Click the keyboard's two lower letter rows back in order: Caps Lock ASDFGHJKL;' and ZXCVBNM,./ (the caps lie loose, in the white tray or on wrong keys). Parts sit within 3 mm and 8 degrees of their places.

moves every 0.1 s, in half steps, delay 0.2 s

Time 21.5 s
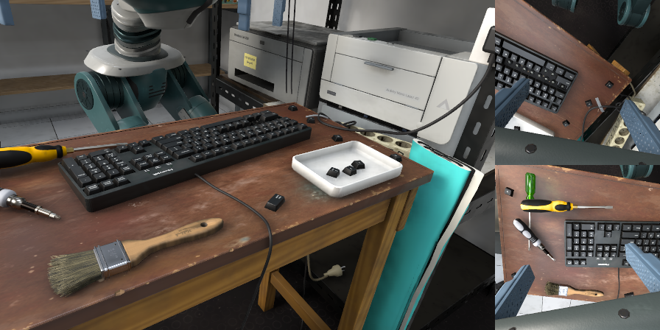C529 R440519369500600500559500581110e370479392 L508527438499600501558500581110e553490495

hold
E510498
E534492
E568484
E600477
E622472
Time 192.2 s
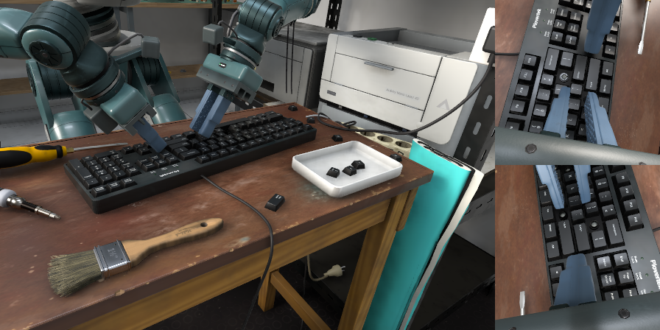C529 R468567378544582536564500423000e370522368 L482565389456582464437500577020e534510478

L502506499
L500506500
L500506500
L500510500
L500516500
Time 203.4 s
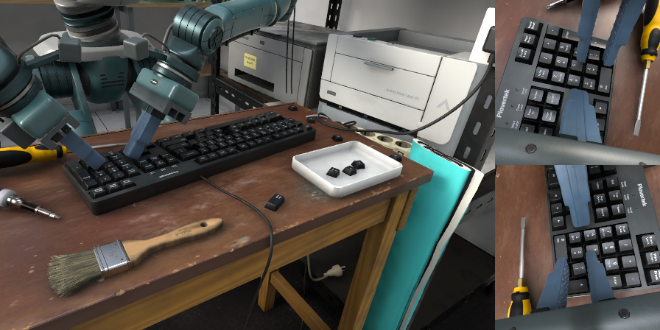C529 R447567363541583538568500427022e355515369 L458568370456581462435500576000e516513457

R500506497500500500496
hold
R500506497501500502496
hold
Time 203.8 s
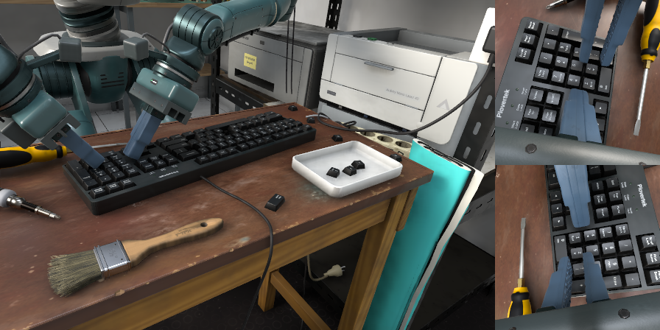C529 R447567363541583538568499427015e355515369 L458568370456581462435500576000e516513457

hold
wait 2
R500500497 L501520502
R500496497 L501506502
R500496497 L500494503
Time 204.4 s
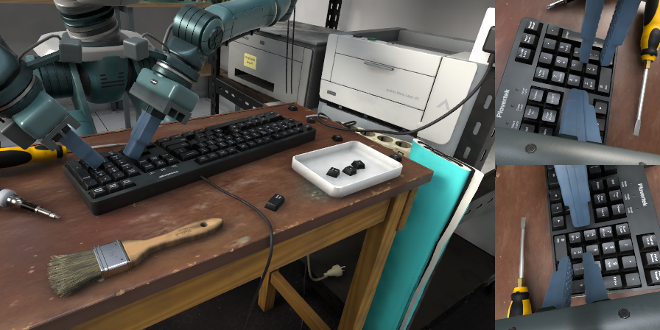C529 R447567363541583539569500427015e355515369 L458568370456582463435500576000e516512457

R502494499 L500480503
R505482503 L504464507
R515468511 L508460519
R537468531500502500500 L520462546
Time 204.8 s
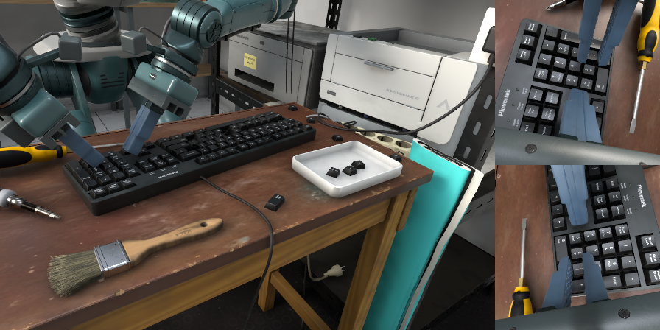C529 R448565363541583539568500427015e355515369 L458564371457583464435500576000e518510457

R560476552 L531470573
R576486564499504498500 L538478588
R582492569 L539486593
R582498569502504499500 L534494584
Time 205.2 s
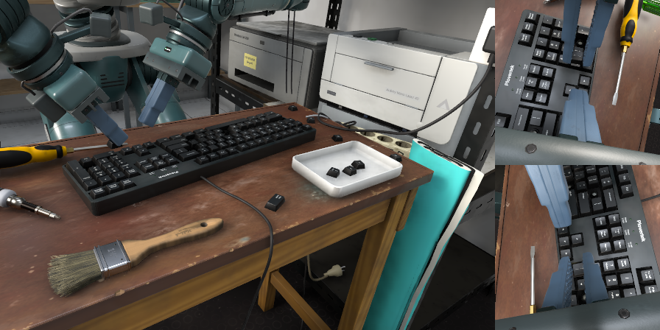C529 R459559373542583538567500426015e363517367 L464557385457583463435500576000e529507468

R576502564502504499500 L529502568
R565506555500504500500 L519510547
R553510544500504500500 L512514529
R536516530 L504510515
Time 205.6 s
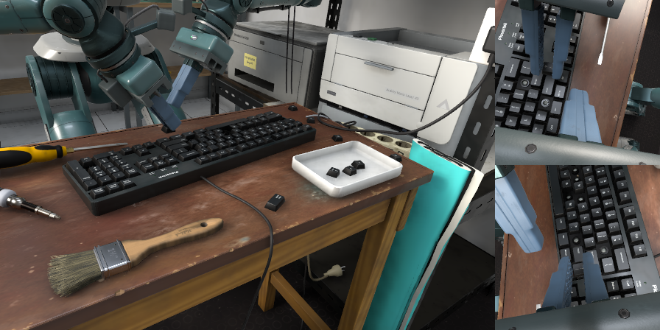C529 R476559387543583537565500424015e377522367 L470556400457583463435500576000e536506481

R520518517
R508514506 L500502500
hold
hold
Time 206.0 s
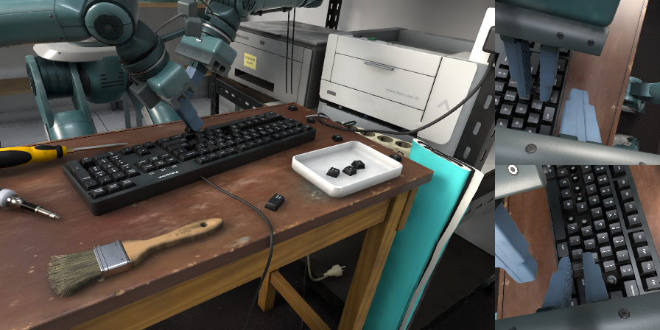C529 R481563391543583536564500423015e383524369 L471558401457583464435500576000e537507483

R500500500
hold
hold
R500498503
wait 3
R500508500
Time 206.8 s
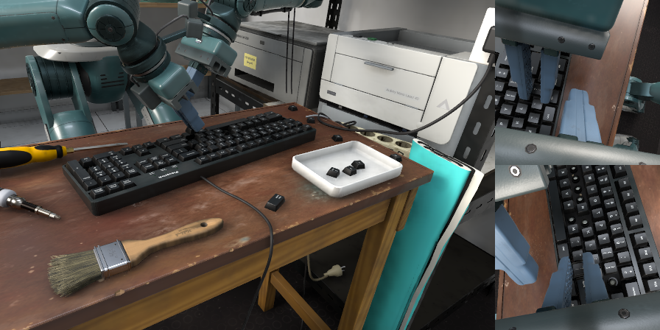C529 R481562391543582536564500423015e383524369 L471558401457583464435500576000e537507483

R500516500500502500500
R498518501
R498516501
R500514500
R502510499500500500510
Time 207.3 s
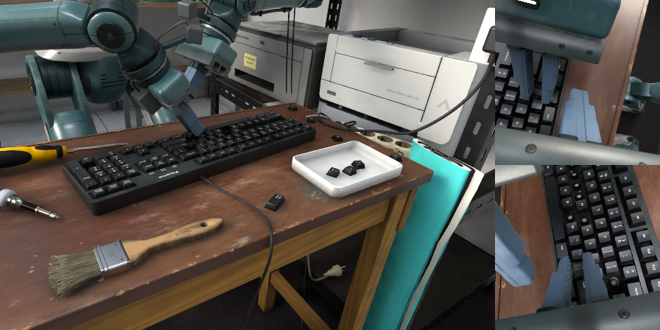C529 R481565392544582536564500423015e382525369 L471558401457583464435500576000e537507483

R500504500500500500505
hold
hold
hold
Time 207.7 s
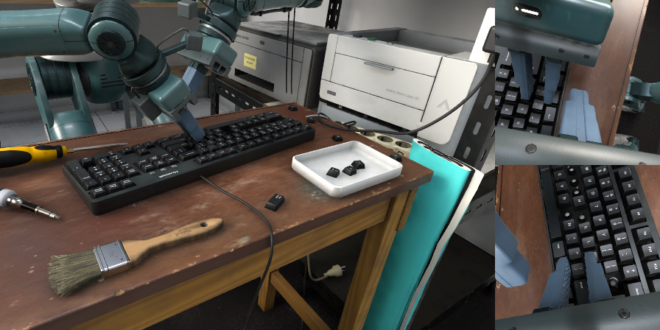C529 R481567391543582536564500423020e382526370 L471558401457583464435500576000e537507483

R500496500
R500492500
R500490500
R500490500
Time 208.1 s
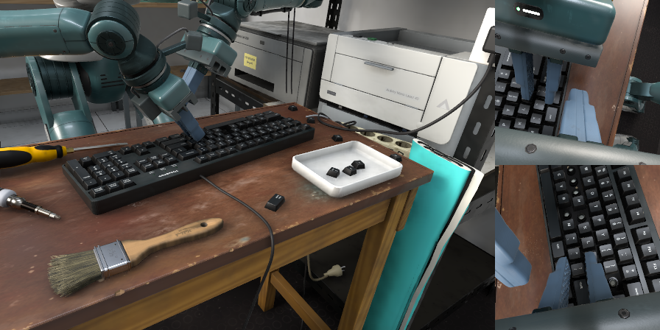C529 R481566391543583536564500423020e382526369 L471558401457583464435500576000e537507483

hold
hold
hold
R498500501500500500481
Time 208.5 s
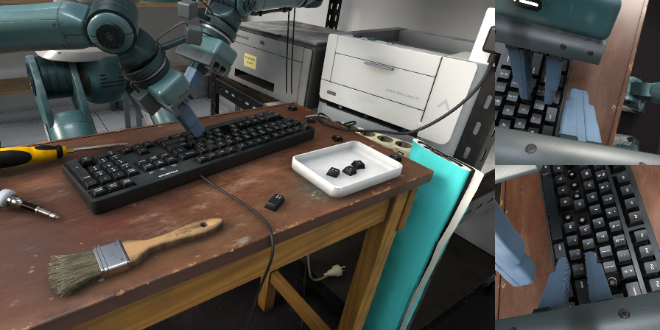C529 R481565392544582536564500423020e382525369 L471558401457583464435500576000e537507483

R498502504
R498504504
R498506501
R500508500
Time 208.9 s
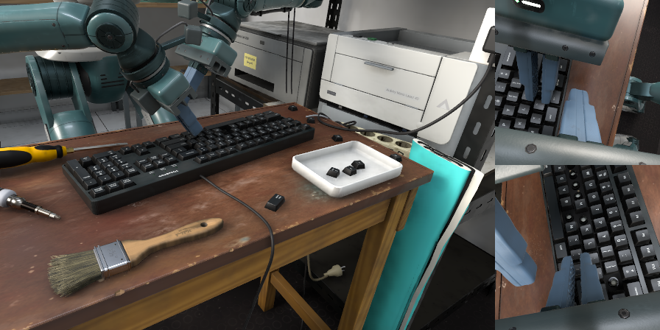C529 R481565392544582536564500423000e382525369 L471558401457583464435500576000e537507483

R500514500
R501530502
R500544500
R498546501
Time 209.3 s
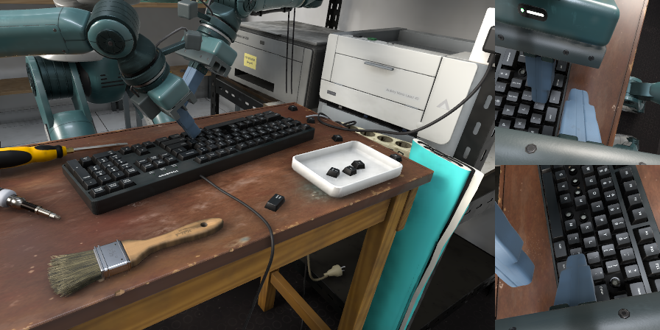C529 R481567392545582536564499423000e382526370 L471558401457583464435500576000e537507483

hold
R496546501
hold
hold
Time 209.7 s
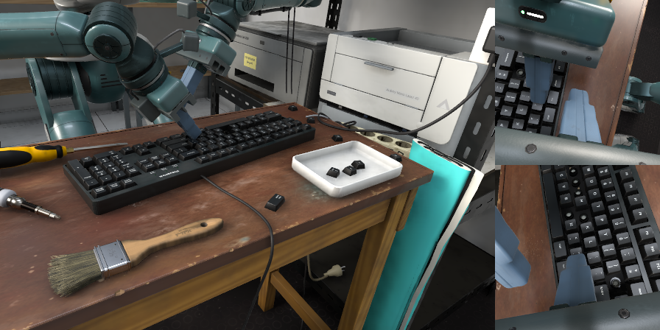C529 R481567392546581537564499423000e381527370 L471558402457583464435500576000e537507483

hold
Le494524505
Le485548510
Le479558512
Le477556509
Le472558508
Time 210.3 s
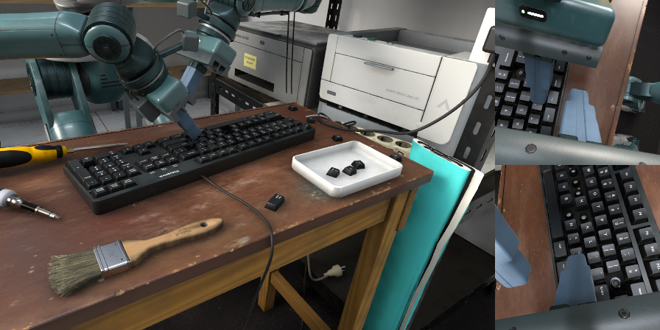C529 R481567392546581537564499423000e381527370 L471558402457583464435500576000e534515485

Le470556507
Le477538504
hold
hold
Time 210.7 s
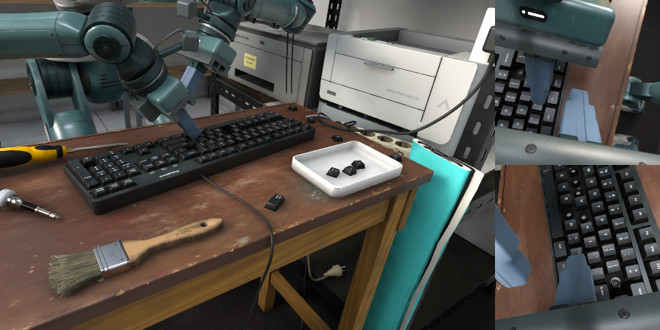C529 R481567392546581537564499423000e381527370 L471557402457583464435500576000e529526487

hold
R497528500 L523502509500502500500
R497512500 L547502521500508500500
R498498501 L569502535501516502500
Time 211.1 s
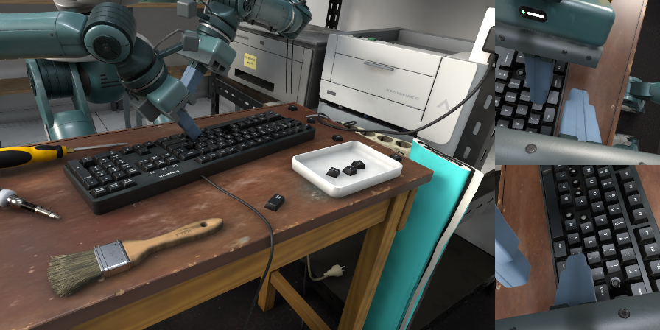C529 R481567392546581537564499423000e381527370 L472558402457583464436500577000e529526488

R500484500 L587502547503522500500
R510468497498504501500 L599500552502528499500
R523464491498510501500 L605502555500530500500
R550472481497530503500 L606504557500532500500
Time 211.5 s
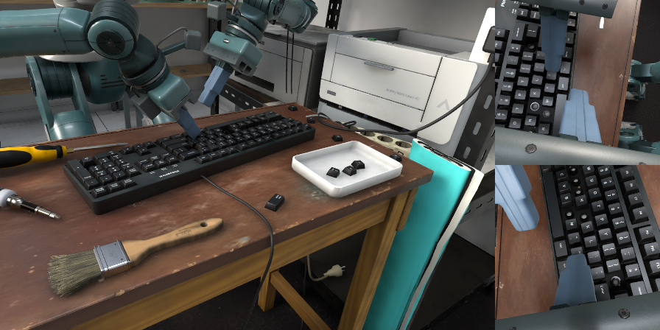C529 R481564392544582536563500422000e383525369 L490558412452583472448500586000e535521499

R573482472497550505500 L606504557500532500500
R582490467497562505500 L605504555500532500500
R585494464498566507500 L606504557500530500500
R585498464498568507500 L606504557502530499500
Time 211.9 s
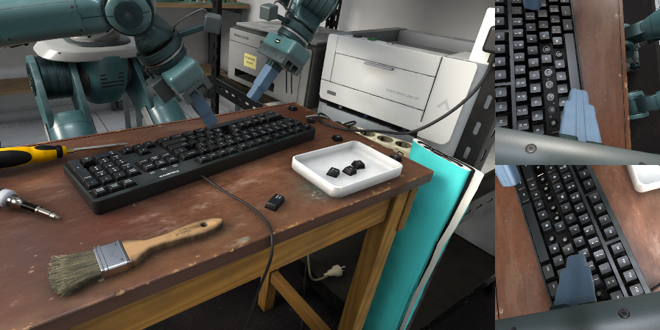C529 R495559386550585519535500406000e394524369 L513558424446583483469500595000e539515508

R584498463498568507500 L603506557502532499500
R584502463500568506500 L594508552500530500500
R582504464501566507500 L583510545500524500500
R580504464501564507500 L565516534502516499500
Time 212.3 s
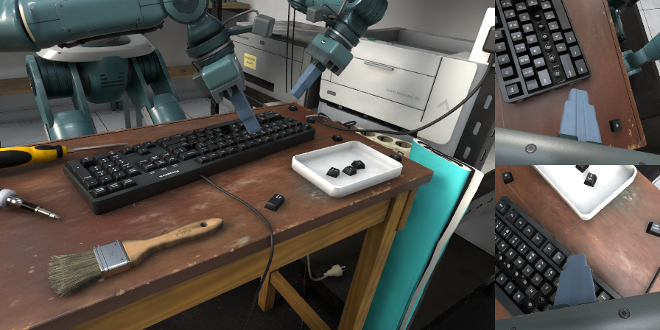C529 R513559378548588493486500401000e413522375 L535559436443582495491500600000e540512509

R574506466502558506500 L544520523502508499500
R557516475501542504500 L523514512
R538520483500524503500
R518516490500510500500
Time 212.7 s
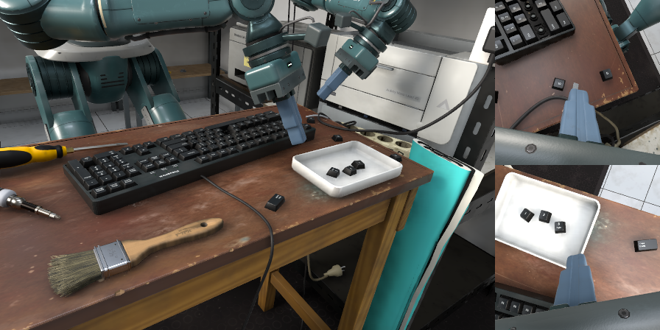C529 R527560372538590478450500414000e433516387 L545562441443582499498500600000e541511507

R506506495
hold
hold
R494490492499500498540
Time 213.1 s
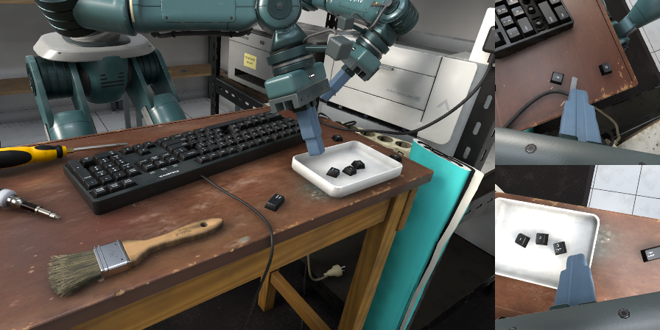C529 R531563371536590476444500417000e436515389 L546562441444583500498499600000e541511507

R483480480499498498540
R471482459497496497539
R459490443495496494500
R453500435495496491500
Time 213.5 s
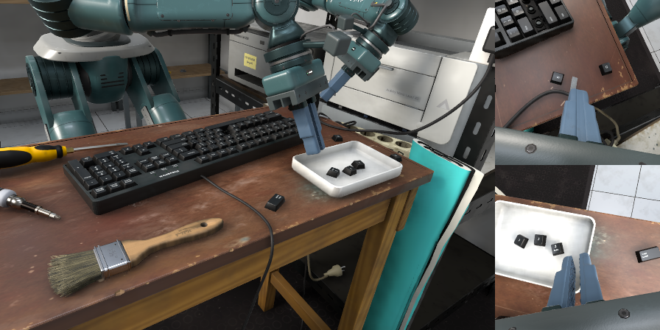C529 R528559366538589475445500417021e432515385 L546562441444583500498499600000e541511507

R453506435495496491500
R460516447498496494500
R472524461499496496500
R485528476497498497500
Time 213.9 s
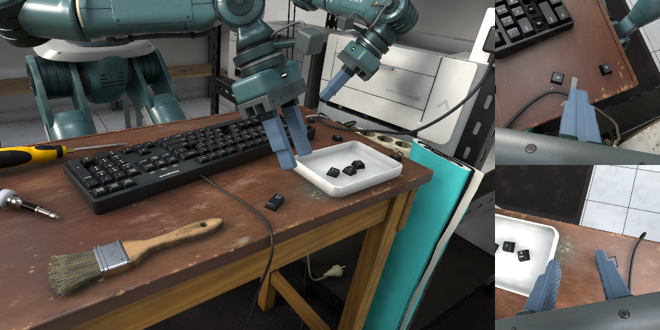C529 R518561353543586473447500415042e420518377 L546562441444583500498499600000e541511507

R494526490
R497516497
hold
hold
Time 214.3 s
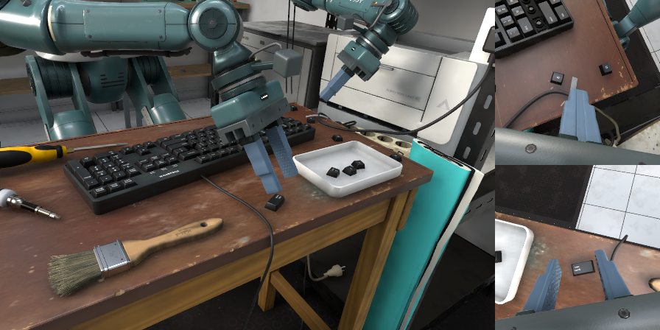C529 R516565350545585473448500415042e417520376 L546562441444583500498499600000e541511507

hold
R500512500
R500522497
R500526497
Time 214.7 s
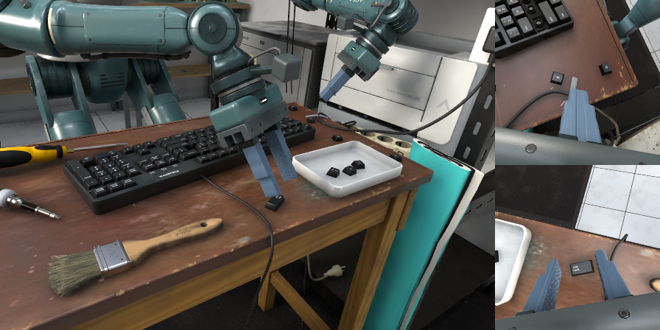C529 R516567350545585473448500415042e417521376 L546562441444583500498499600000e541511507

R502520499
R501512502
R500506500
hold
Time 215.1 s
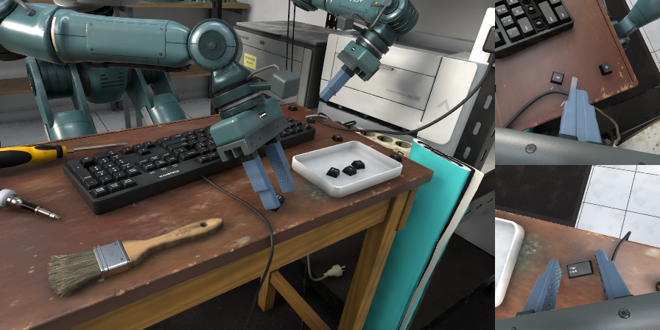C529 R516571350545585473448500415042e417522377 L546562441444583500498499600000e541511507

hold
R500500500500500500496
hold
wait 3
R500500500500500500496
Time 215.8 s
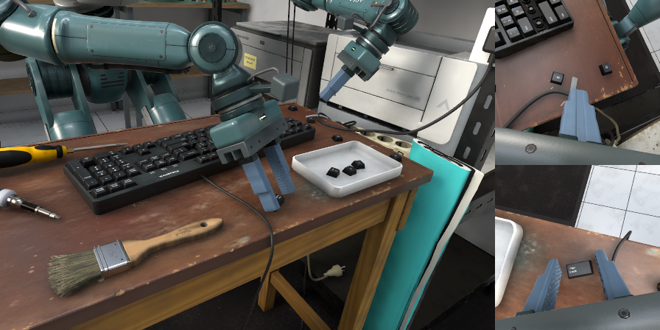C529 R516571349545585473448500415039e417522377 L546562441444583500498499600000e541511507

hold
R500500500500500500496
hold
R500500500500500500496
